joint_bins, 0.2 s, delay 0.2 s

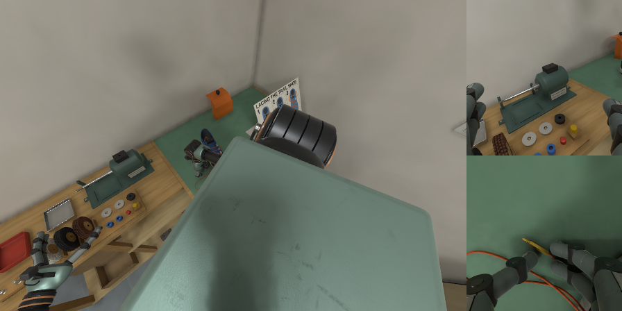R joints 7 14 70 14 -78 76, 442 -350 817, 0 0 -100, 15 -99 0, 13, tips 0 -16 145, 12 15 146, -12 14 146. L joints 5 12 87 86 -53 -1, 588 134 1075, 62 -76 -19, -78 -59 -20, 126, tips 0 75 145, 12 -74 147, -12 -74 147. Torso joints 901. Base. Head -62 57. Camera 85 -61 1649, 25 -48 -84, -89 -46 0

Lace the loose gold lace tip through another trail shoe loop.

128 128 128 128 128 128 10 128 132 128 128 124 128 128 125 128 128 128 128 128 128 128 255 128 128 128 128 128 128 128 128 128 128 128 128 128 128 128
